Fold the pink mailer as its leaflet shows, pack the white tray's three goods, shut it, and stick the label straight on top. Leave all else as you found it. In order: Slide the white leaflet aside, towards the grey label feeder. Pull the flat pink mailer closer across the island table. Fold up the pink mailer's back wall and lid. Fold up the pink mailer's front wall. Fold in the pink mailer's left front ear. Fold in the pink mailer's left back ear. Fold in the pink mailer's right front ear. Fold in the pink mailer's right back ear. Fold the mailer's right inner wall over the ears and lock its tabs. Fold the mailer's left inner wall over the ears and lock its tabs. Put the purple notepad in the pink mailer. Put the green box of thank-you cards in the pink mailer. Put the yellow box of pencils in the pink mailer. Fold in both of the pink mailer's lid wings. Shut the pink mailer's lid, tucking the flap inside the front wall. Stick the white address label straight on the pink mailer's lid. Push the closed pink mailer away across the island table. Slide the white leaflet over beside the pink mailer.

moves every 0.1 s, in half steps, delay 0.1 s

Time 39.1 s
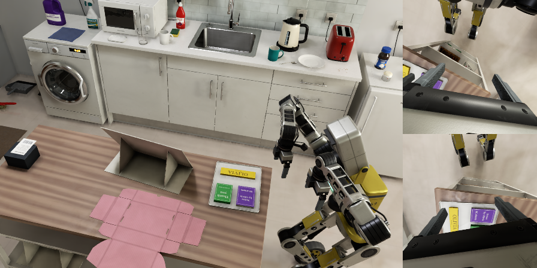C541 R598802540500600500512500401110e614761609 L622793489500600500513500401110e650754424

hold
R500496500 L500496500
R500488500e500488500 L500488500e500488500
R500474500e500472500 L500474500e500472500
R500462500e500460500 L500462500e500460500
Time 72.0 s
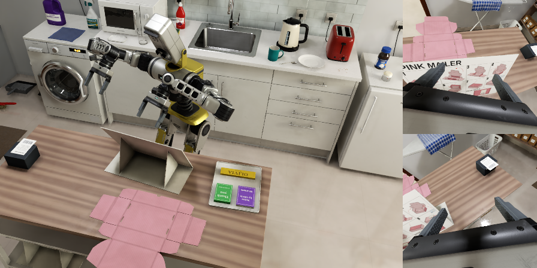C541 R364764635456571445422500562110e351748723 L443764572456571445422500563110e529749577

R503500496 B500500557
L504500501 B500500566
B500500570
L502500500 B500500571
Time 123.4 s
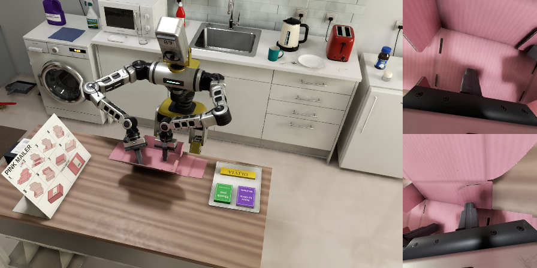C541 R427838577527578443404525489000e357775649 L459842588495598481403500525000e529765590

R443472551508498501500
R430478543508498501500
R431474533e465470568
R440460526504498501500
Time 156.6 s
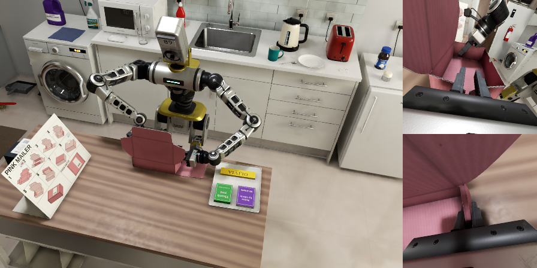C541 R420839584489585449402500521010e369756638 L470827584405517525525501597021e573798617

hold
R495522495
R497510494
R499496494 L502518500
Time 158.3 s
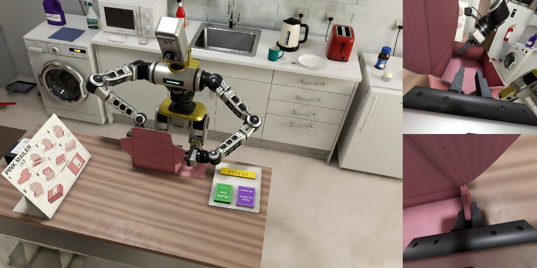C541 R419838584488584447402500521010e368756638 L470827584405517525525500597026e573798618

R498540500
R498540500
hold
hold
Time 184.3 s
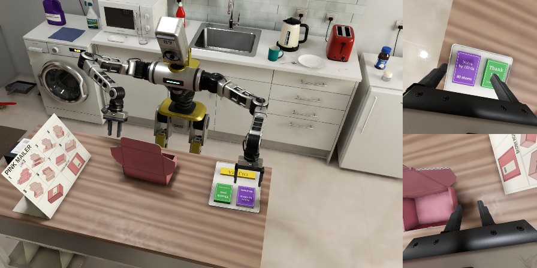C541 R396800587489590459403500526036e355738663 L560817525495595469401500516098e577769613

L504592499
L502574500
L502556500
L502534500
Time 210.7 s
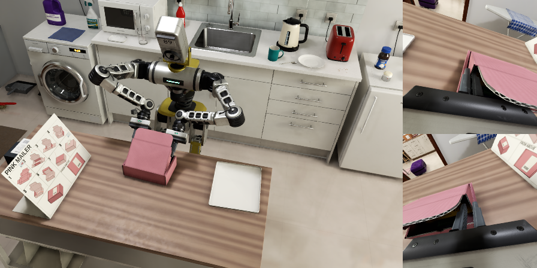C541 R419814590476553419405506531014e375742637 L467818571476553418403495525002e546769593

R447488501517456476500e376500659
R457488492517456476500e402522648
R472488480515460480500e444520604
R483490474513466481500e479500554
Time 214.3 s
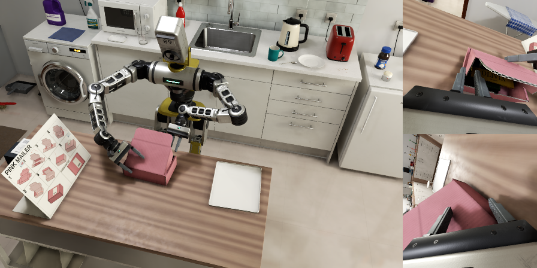C541 R427822558576560476437561452084e367769638 L471813577472558423404486524021e553767596

L533478512551506545504e620490588
Re500500500 L521478511553506545500e594496583
L513478506553506545503e571498574
L508478503551506545500
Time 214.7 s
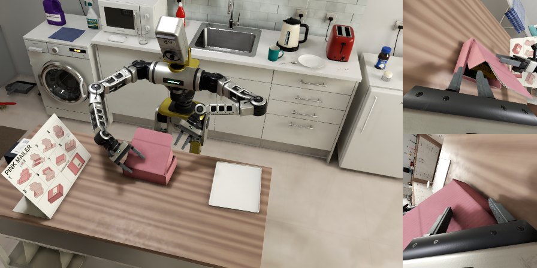C541 R428822558576560476437561452084e367769638 L478809580449569449416449515031e577765613

L504478503551504545503
L500478502553504545500
Re500500502 L498478502552506547500e515524522
L497480504551506545500e506528513
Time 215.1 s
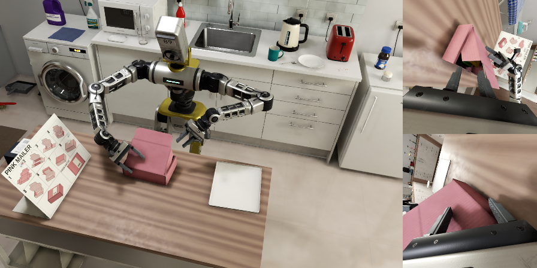C541 R428822558576560476437561452084e367769638 L479804580425562476438422493037e585765623

L496480503551506543505
R502502502500498500500 L492478503551506545500
L485480504551506545500
L473480507547504542500
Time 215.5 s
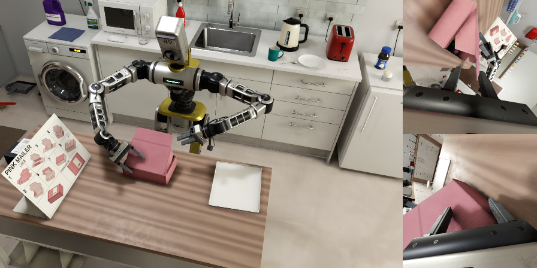C541 R428822558577560477437561452084e367769638 L478800580408539499464414463042e586771624

L457484508539504537500
L438496512523504521500
L432504513509502507460
L457504508502500502460
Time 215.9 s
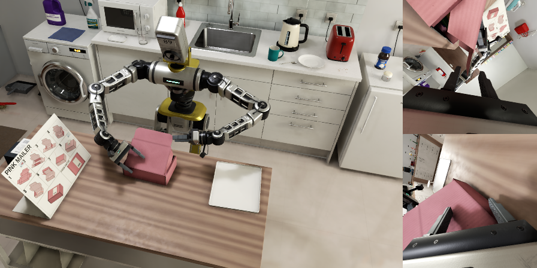C541 R428822558577560477438562452084e367769638 L469797582401513509484421441042e581778619

L485502504500498500473
hold
hold
hold
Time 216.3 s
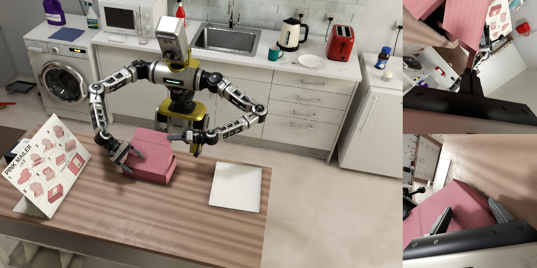C541 R428822559577560477438561452084e367769638 L464798583401513509484421441002e578780616

hold
hold
L502510500473498509500
L502518502446498515500
R500504500 L502524502433498519500
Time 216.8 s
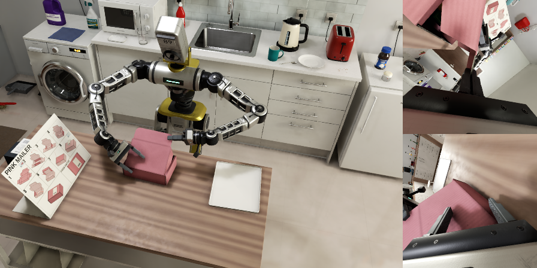C541 R428822559577560477438562452084e367769638 L464799584401511508487414452002e579781616

L500524500433498519500
L500524498431498519500
L499524496429498519500
L499524496429496519500
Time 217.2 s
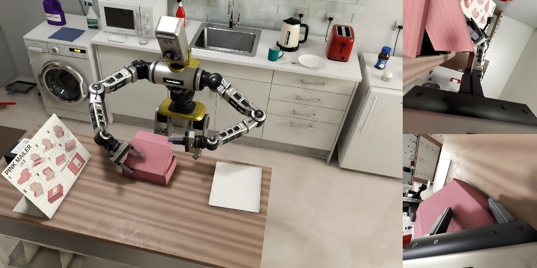C541 R428822558577560477438562452084e367769638 L464804585400500506500400497002e579791620

L497524494431496519500
L497522490431496517500e479546509
L496522487429496517500e475542505
L496520485429496517500
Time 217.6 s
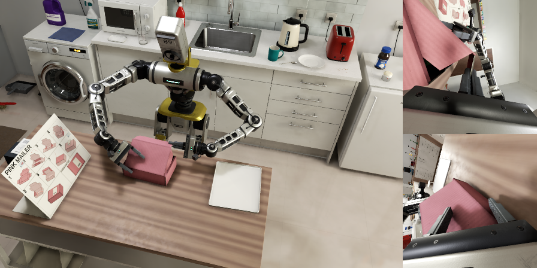C541 R428822558577560477438562452084e367770638 L464809584401490509513411545002e575802623

L494518485435496516500
L495512489459496509500
hold
L498500498494498499500
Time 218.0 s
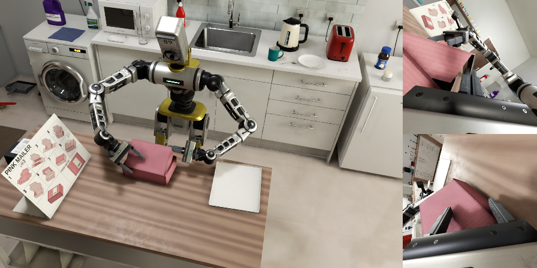C541 R428822558577560477438562452084e367770638 L463812582402483513521435573002e569810624

L500498500504498497500
L501488506540498487500
L502478512576498478500
L502472512594498472500
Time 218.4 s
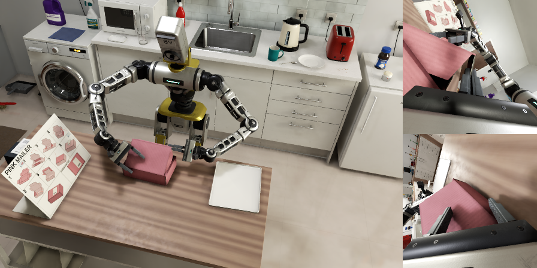C541 R428822558577560477438562452084e367770638 L464810583401486510517421559002e571808624

L503472510594500474524
L503482504561500484500
L502492502523500493500
hold
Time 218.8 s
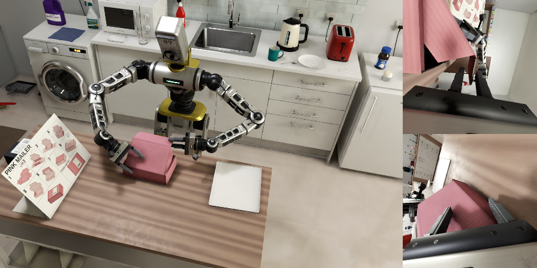C541 R428822558577560477438562452084e367770638 L464806585400498505503401510026e578796622

L502500500
L516500500502500500500
L534498500
L542498500504500499500
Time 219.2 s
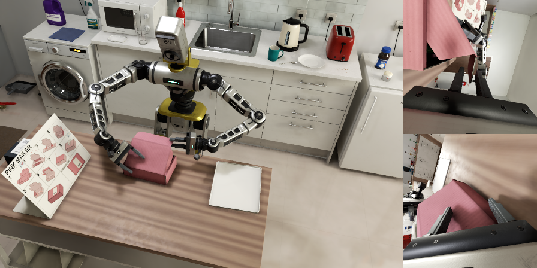C541 R428822558577560477438561452084e367770638 L467806585400498505502400509026e579794623

L538498501505500495474
L521490509505498476500
L504478519505498458500
L493472521505496450500
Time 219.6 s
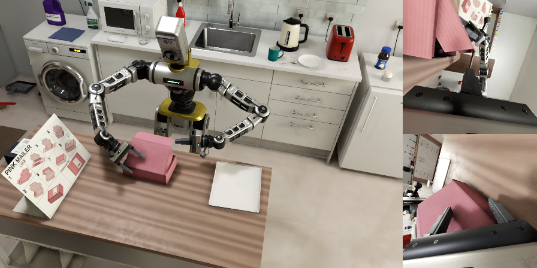C541 R428822558577560477438561452084e367770638 L473804586401510504491401506000e584788626

L489476521503494450500
L487478521500494452500
R500500500 L477482523497498449500
L460488525491498446500
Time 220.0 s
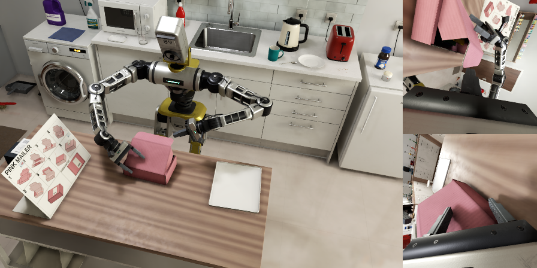C541 R428822559577560477437561452084e367770638 L470799591410544501456410504000e585774623

L446492525485498444500
L436494526480500441500e386432400
L430496525472500440500e355416404
L426498525465496443500e333406424
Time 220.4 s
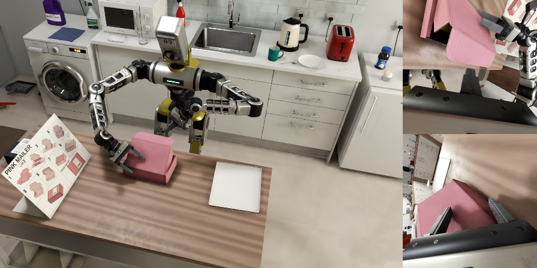C541 R428822558577560477437561452084e367769638 L458797597437577493423438514000e569763605

L426502523458494448500
L427504519452494453500
L429506517449496457500
L431508517449496461500
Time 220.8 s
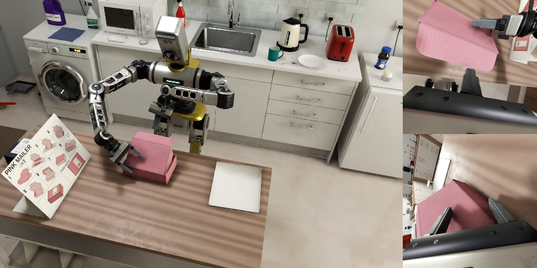C541 R428822558577560477437561452084e367769638 L443798601469588464406477524000e531744594

L446506515458498470500
L473502509478500485500
L494502503494500497500
hold
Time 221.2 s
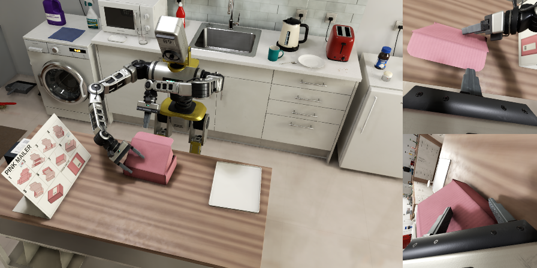C541 R428822559577560477438561452084e367769638 L434799603485581443403500525000e503735600

hold
hold
hold
hold
R497500506500504502500
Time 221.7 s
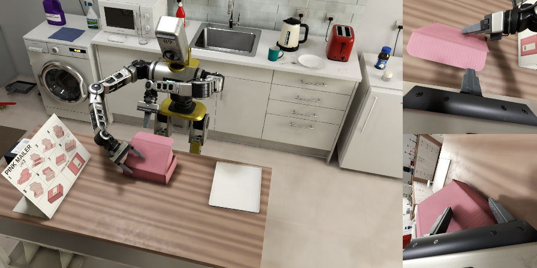C541 R428822558577560477438561452084e367769638 L434799603485581443403500525000e503736600

R496500512500506502500
R499500510500504500500
hold
hold
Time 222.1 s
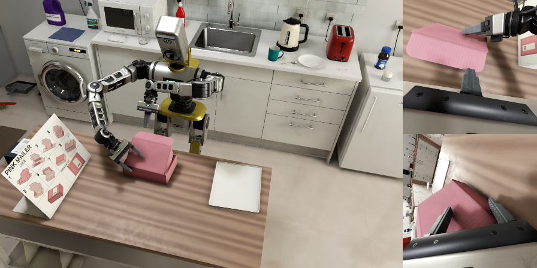C541 R427822560576560475436561454084e365768640 L434799603485581443403500525000e503736600

L503510496496504499500
L505520495492506501500
L503524492
L499522490498502502500
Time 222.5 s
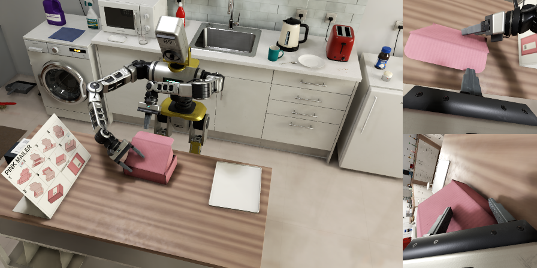C541 R427822560576560475436561454084e365769640 L434801603483579441404500528000e503736600

L497528492
L499538494496502501500e490512499
L497542494494500501500
L497542490494500501500
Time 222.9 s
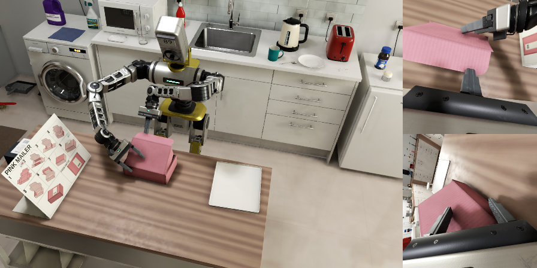C541 R427822560576560475436561454084e365769640 L434807601482578440404500529000e502739599

L496542485496500501500
L494542481494500501500
L493538477494500501500
L493532475494500503500
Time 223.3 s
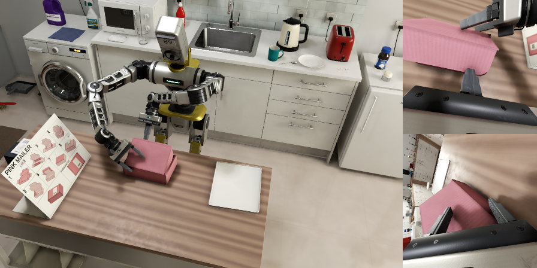C541 R427822560576560475436561454084e365769640 L433816598481575436404500529000e499744598

L492526471494500503500
L492520471494500501500
L494512481
hold
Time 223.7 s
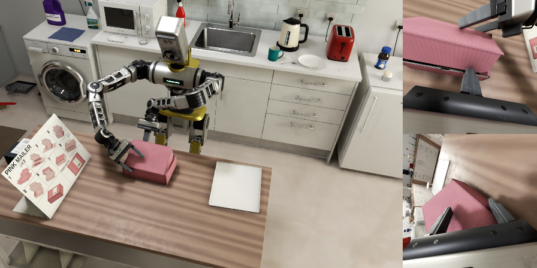C541 R427822560576560475436561454084e365769640 L431821593480571433404500529000e497748598

hold
hold
R499506508487490504500 L500500498
R498510514475480509500 L500502498
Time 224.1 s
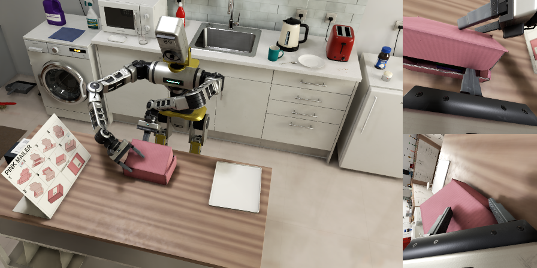C541 R427822560576560474436561453084e365769640 L431822592480571433404500529000e497748597

R498516518470476512500
R496518516472478510500
R496516512483486508500 L501488506
R497514508493492505500 L505478511
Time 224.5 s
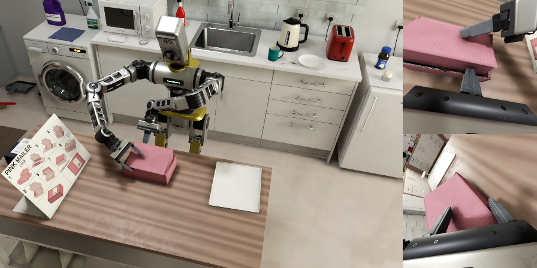C541 R427823562576559473442545432084e363771642 L431822592480571433404500529000e497748597

R497514508493492505500 L503480508
R497514508489490507500
R497516508485488506500
R495516507485488506500 L500500500
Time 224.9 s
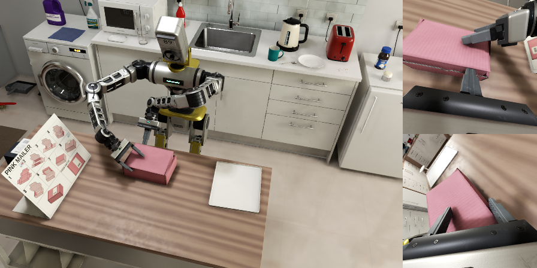C541 R427824564576560474445538426084e362772643 L432819594480571433404500529000e497746598

R495516507485488508500
R495516505485488508500
R497516506485488506500
R495514505487488506500
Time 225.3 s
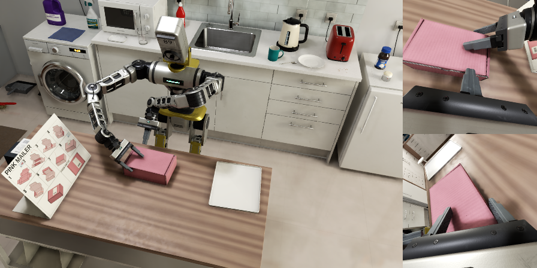C541 R426826565576560474450528418084e361774644 L432819594480571433404500529000e497746598

R496512503491492505500
hold
hold
R496468503497500506500 L503462496e511470506
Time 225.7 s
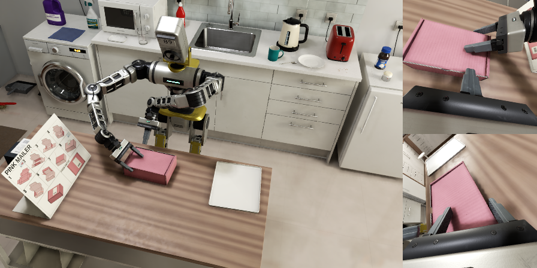C541 R426827565576559475454523414084e361775645 L432819594480571433404500529000e497746598

R491428507494500511500 L509430493502500500510
R482404512487502521500 L526432485504500499508
R473418523482502532460 L548460470508498497515
R466422528474502541460e478402547 L575474449515498496500
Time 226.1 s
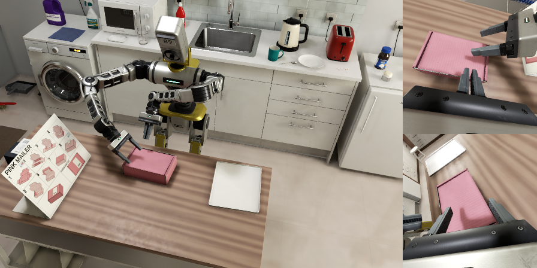C541 R423812568569566470451512414084e358766648 L436808592480573434404500529007e504739598

R464422532472502545460e483402554 L597476434519498494509
R463420534472502547473 L610474428521498495500
R461422533474504547500 L611474426521498495510
R459422533474504547500 L611476426521498493500e624504524
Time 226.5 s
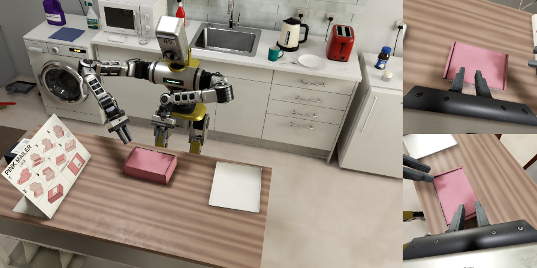C541 R415796574545577454451478416024e354746659 L457802578484582445404499527034e530737596

R461422533474502547500 L611476426519498492510
R461422533474502547500 L610476428519500494500
R461424533474502547500 L604478433519500494500
R462424531474504547500 L564486458513500496500
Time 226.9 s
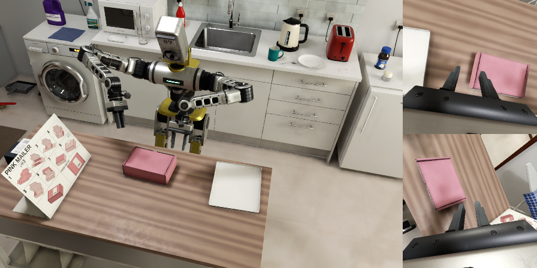C541 R407779582517576438463446424024e354734671 L480797562487590457404499527044e554740602

R459422533474504547500 L522494485
R459422533474502547500
R464428532474502543500e495496538
R479454519484502526500
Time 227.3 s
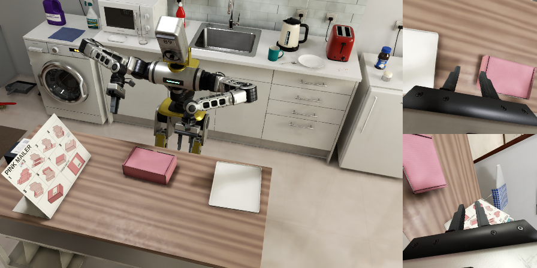C541 R399762589491563423484423438024e354728682 L485796559489591461404499527044e560742604

R491484505495502509500
hold
hold
hold
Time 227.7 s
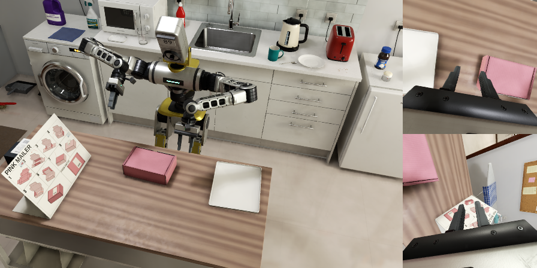C541 R397758590485559420490419442024e353729684 L485796559489591461404500527044e560742604

hold
B500500495
B500500481
R498500502 L498500500 B500500463
B500500449
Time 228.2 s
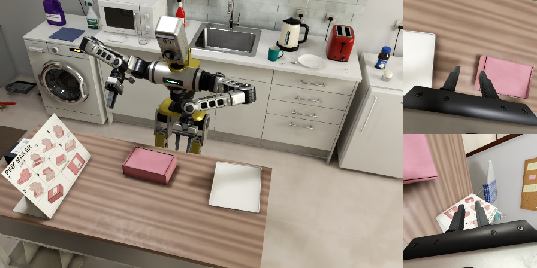C541 R394758593482559421488419443024e353728687 L481796558487591461405500530044e558742602

L496500501 B500500444
B500500450
B500500464
L502500498 B500500483
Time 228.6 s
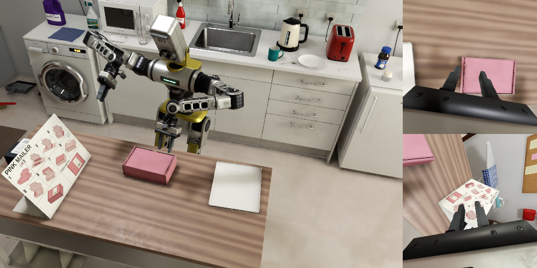C541 R379758607471559424479419445024e354729706 L460796559482591464410500544044e543741590

R502500498
L504500499
hold
R500500500
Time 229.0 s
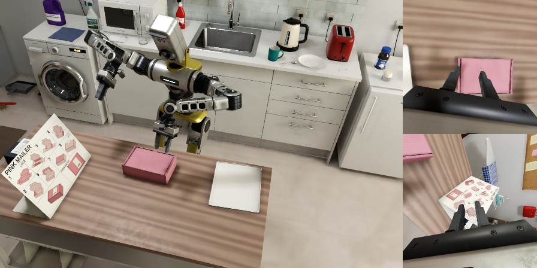C541 R378758608470559425478419446024e354729709 L458796559481591464411500546044e540742588

hold
hold
R447502503498500502500
R394506508494500503500e465580548
R365508511492502503500
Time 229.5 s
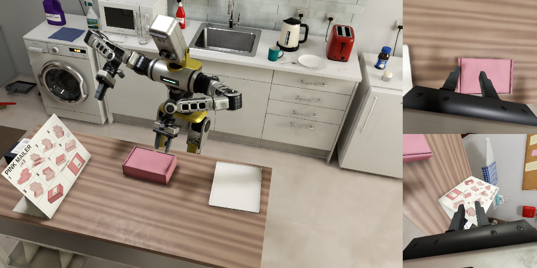C541 R375758608469558425479419446024e353731711 L459796559481591464411500546044e540742588

R367508511492502503500
R374506510494502503500
R372506509494502503500
R369506511492502503500
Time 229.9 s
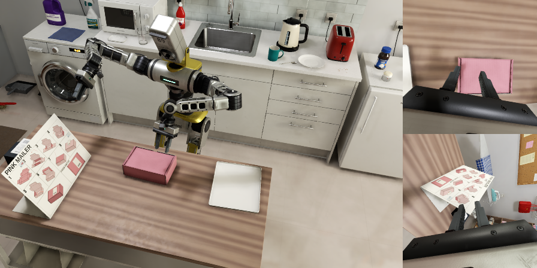C541 R347760610468553422480415451024e348748721 L458796559481591464411500546044e540742588

R371506511492502503500
R372506509491502505500e501512510
R372506509491500505500
R372506509493500505500
